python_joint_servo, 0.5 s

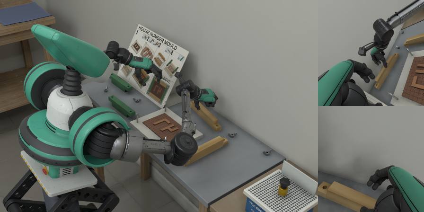R joints 77 21 -63 83 26 -70 72, 692 -22 69, 24 22 -95, 96 -21 19, 45, tips 15 17 124, 24 77 125, 6 77 125, -10 41 66, -21 39 60. L joints 47 43 -16 132 57 -80 8, 500 129 188, 33 -13 -94, -71 62 -33, 52, tips 15 -13 125, 24 -80 126, 7 -80 125, -10 -40 66, -21 -39 60. Torso joints 182. Base. Camera -400 -1174 1089, 49 68 -55, 81 -59 0
right.servo_j([1.341, 0.366, -1.101, 1.448, 0.448, -1.221, 1.255])
right.gripper.move(0.045)
right.move_thumb(0.015, 0.017, 0.124)
right.move_index(0.024, 0.077, 0.125)
right.move_middle(0.006, 0.077, 0.125)
right.move_ring(-0.010, 0.041, 0.066)
right.move_little(-0.021, 0.039, 0.060)
left.servo_j([0.825, 0.759, -0.273, 2.295, 0.999, -1.400, 0.148])
left.gripper.move(0.052)
left.move_thumb(0.015, -0.013, 0.125)
left.move_index(0.024, -0.080, 0.126)
left.move_middle(0.007, -0.080, 0.125)
left.move_ring(-0.010, -0.040, 0.066)
left.move_little(-0.021, -0.039, 0.060)
torso.move(0.182)
base.move(0.000, 0.000, 0.000)

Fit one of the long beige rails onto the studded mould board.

right.servo_j([1.330, 0.362, -1.117, 1.426, 0.429, -1.191, 1.267])
left.servo_j([0.824, 0.759, -0.274, 2.295, 0.998, -1.399, 0.148])
left.move_little(-0.021, -0.039, 0.059)
